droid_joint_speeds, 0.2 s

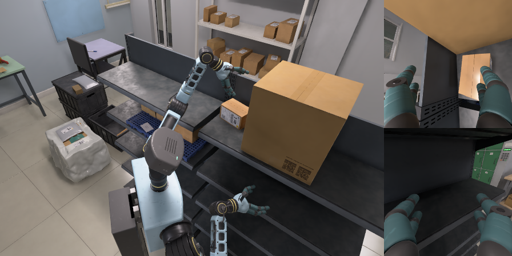R joints 19 22 -56 127 -36 -75 150, 504 -43 158, 98 5 -21, 5 -100 -4, 104, tips 18 -60 131, 19 60 132, -19 60 132, -19 -60 131. L joints 113 49 -43 65 77 -105 35, 549 377 552, 72 -23 -65, -68 -42 -60, 112, tips 18 66 131, 19 -66 131, -19 -66 131, -19 66 131. Torso joints 924. Base. Camera -10 -549 1161, 25 72 -65, 95 -32 1

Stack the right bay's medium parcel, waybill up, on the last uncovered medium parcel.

[0.00, 0.00, 0.01, -0.01, 0.01, 0.01, 0.00, 0.07, 0.000, 0.000, 0.000, 0.000, 0.000, 0.000, 0.000, 0.000, 0.000, 0.000, 0.000, 0.000, 0.00, -0.02, -0.01, -0.02, -0.01, 0.01, -0.01, 0.00, 0.000, 0.000, 0.000, 0.000, 0.000, 0.000, 0.000, 0.000, 0.000, 0.000, 0.000, 0.000, 0.000, -0.001, 0.001, 0.00]
